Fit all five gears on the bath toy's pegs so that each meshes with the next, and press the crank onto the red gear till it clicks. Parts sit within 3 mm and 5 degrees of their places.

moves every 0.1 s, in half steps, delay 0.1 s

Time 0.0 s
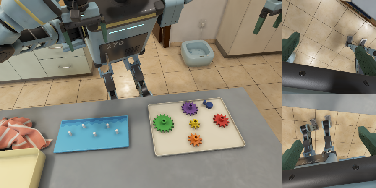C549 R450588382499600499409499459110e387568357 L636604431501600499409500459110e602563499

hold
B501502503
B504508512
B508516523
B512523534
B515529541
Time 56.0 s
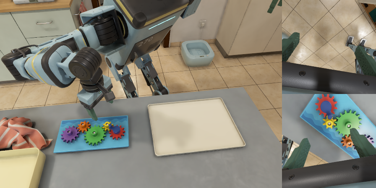C549 R459631343501600500448500415080e390597371 L672604483501600500424500435110e621564539

hold
hold
hold
hold
hold
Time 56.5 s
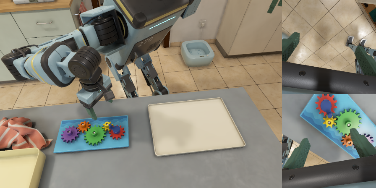C549 R459631343500600500448500415080e390597371 L672604483501600500424500435110e621564539

hold
hold
hold
hold
hold
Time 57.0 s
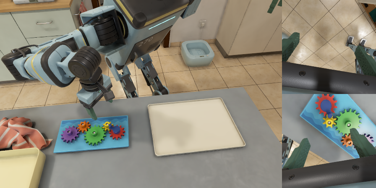C549 R459631343500600500448500415080e390597371 L672604483501600500424500435110e621564539

done
